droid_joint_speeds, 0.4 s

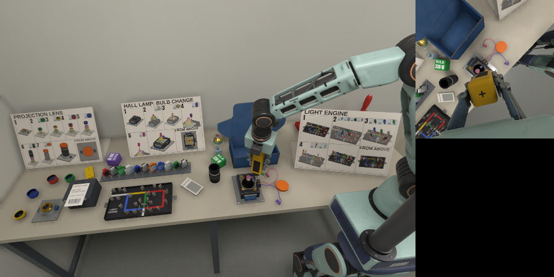R joints -58 20 10 106 -17 56 111, 261 393 224, 16 -9 -98, -56 -83 -1, 41. Torso joints 440. Base. Camera -296 610 896, 73 -3 -68, -10 -99 -5

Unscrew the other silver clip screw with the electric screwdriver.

[0.03, 0.12, 0.00, -0.48, 0.04, 0.35, -0.15, 0.76, 0.000, 0.000, 0.000, 0.000]
